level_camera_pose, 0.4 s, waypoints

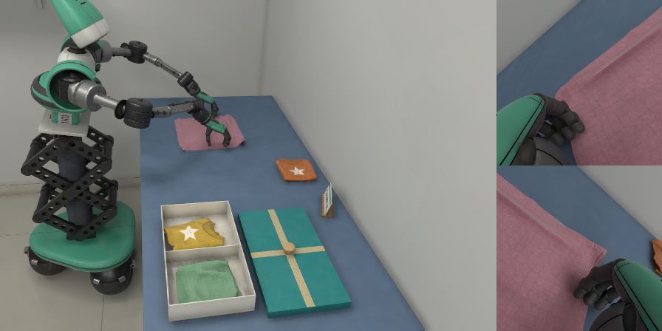R -78 972 1770, 1 100 1, 97 -1 24, 52, tips 15 13 124, 21 80 125, 4 80 125, -12 81 121, -28 82 109. L -147 974 2053, 1 100 1, -97 1 -25, 52, tips 15 -14 124, 21 -80 125, 4 -80 125, -13 -80 122, -28 -83 109. Base. Camera 990, 4 52 85, 100 -7 0
R481743692501600501597499524052t500500500i500500500m500500500r500500500l500500500 L463743763501600501403501475052t500500500i500500500m500500500r500500500l500500500 B500500500

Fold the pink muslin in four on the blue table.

R481745693501600501597499524052 L463745763501600501403501475052i500501500l500501500
